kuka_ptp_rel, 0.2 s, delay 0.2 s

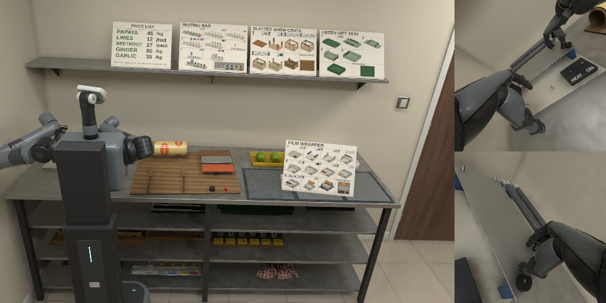R joints 66 7 -51 56 37 -56 28, 722 111 103, 6 3 -100, 87 48 7, 39, tips 21 19 124, 26 74 125, 6 75 124, -13 40 67. L joints 2 71 0 138 53 -80 46, 490 302 195, -1 0 -100, -100 0 1, 53, tips 17 1 124, 28 -93 125, 6 -44 75, -13 -40 67. Torso joints 676. Base. Camera -1493 -457 1131, 90 -9 -43, -8 -100 6

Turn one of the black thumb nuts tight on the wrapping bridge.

R: PTP_REL {A1 -2.82, A2 2.43, A3 0.35, A4 6.02, A5 -1.56, A6 -2.15, A7 1.29}
R: GRIP(37.6)
R: SET_thumb({thumb_x -1.8, thumb_y -1.8, thumb_z 0.1})
L: PTP_REL {A1 -0.63, A2 -0.12, A3 0.63, A4 -0.04, A5 0.12, A6 0.21, A7 -0.36}
L: GRIP(52.5)
SET_base({forward 0.2, left 0.0, turn_left -0.10})
